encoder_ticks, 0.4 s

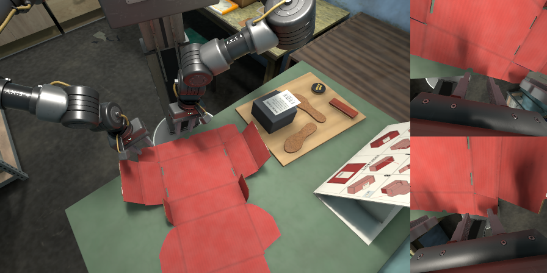R joints 81 39 -119 117 -48 -15 -28, 394 -203 74, -3 24 -97, 13 -96 -25, 38. L joints 80 -2 -116 103 -53 -20 17, 373 -56 73, 3 -25 -97, 13 -96 25, 38. Torso joints 837. Base. Camera 832 -104 727, -52 14 -84, 34 94 -5
2973,2491,697,3375,1502,1881,1731,38,2955,2024,729,3219,1447,1818,2244,38,837,0,0,2048

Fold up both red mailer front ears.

3000,2483,687,3392,1453,1864,1770,38,2979,2010,731,3230,1390,1851,2294,38,838,0,0,2048
